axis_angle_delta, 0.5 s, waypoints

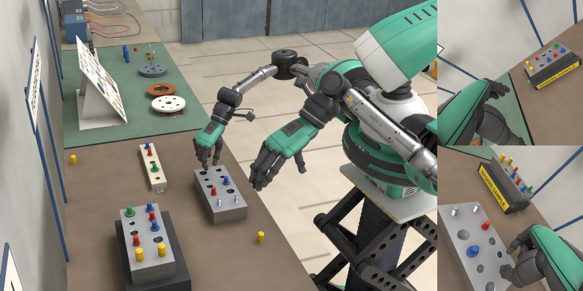R 460 -282 97, 1 2 -100, 90 44 2, 12, tips 15 27 124, 16 66 126, 7 44 70, -10 40 63, -22 39 56. L 458 137 331, 0 0 -100, -100 0 0, 96, tips 15 12 123, 21 -106 124, 4 -106 125, -13 -107 122, -28 -104 102. Base. Camera 869 822 880, -32 -80 -52, -93 37 0

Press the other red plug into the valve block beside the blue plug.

right position: 9.5 -15.8 -0.3; rotation: -0.02 -0.03 -1.00 10.2; gripper: 1.3; thumb: 0.0 0.0 0.0; index: 0.0 0.0 0.0; middle: 0.0 0.0 0.4; ring: 0.0 0.0 0.3; little: 0.0 0.0 0.3
left position: 0.0 0.0 0.0
